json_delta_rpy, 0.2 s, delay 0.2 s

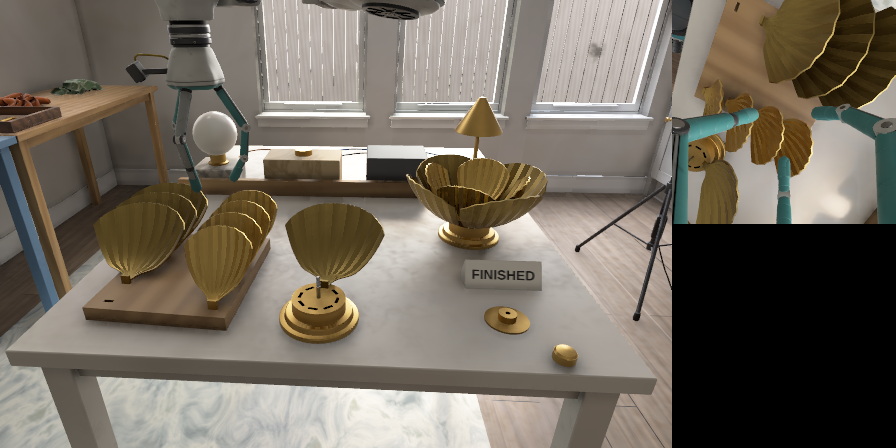R 550 -138 169, -4 0 -100, 98 -19 -4, 69, tips 0 -40 199, 37 21 200, -35 20 200. Base. Camera -160 -340 418, 90 -1 -43, -2 -100 -1

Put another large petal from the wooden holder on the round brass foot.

{"arm": {"position": {"x": 1.5, "y": 29.6, "z": -9.2}, "rotation": {"roll": -0.4, "pitch": 0.3, "yaw": 0.7}, "grip": 0.39}}
